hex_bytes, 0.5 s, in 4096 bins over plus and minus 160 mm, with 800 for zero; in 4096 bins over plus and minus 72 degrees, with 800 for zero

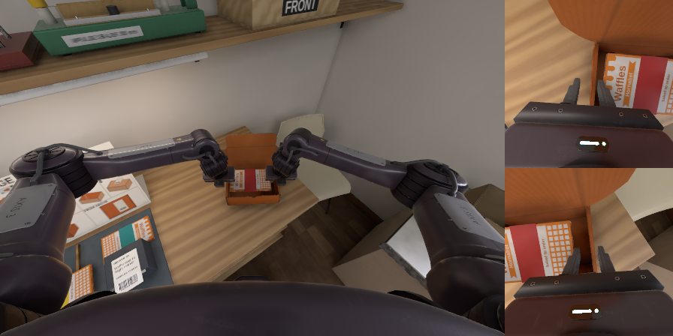R 104 593 402, 1 94 33, 100 -1 1, 33. L -124 593 396, -3 94 34, 100 2 4, 33. Base. Head 0 52. Camera 707, 0 79 62, 100 0 0

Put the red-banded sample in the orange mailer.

8047FA804800800800AE78037FA805800800800AEB7FA808801800800
